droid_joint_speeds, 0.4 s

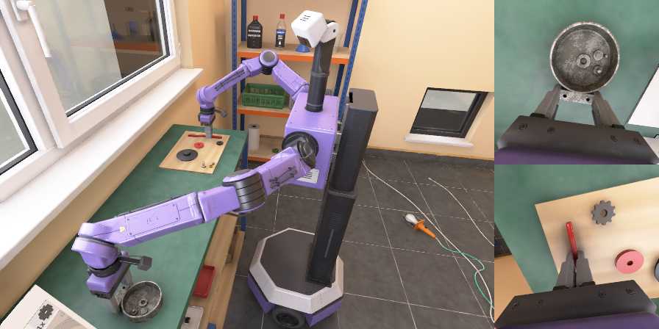R joints 125 23 45 89 -33 -78 61, 545 -139 843, 0 -1 -100, -11 99 -1, 8. L joints 137 70 17 49 -31 -96 2, 428 719 842, 0 -1 -100, -12 99 -1, 57. Torso joints 619. Base. Camera 19 1017 1528, 22 -79 -57, -96 -28 2

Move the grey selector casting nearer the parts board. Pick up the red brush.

[0.09, 0.01, 0.01, 0.00, 0.09, -0.10, 0.01, 1.00, 0.13, -0.02, -0.03, -0.01, 0.02, -0.13, 0.06, 0.50, 0.000, 0.000, 0.000, 0.000]
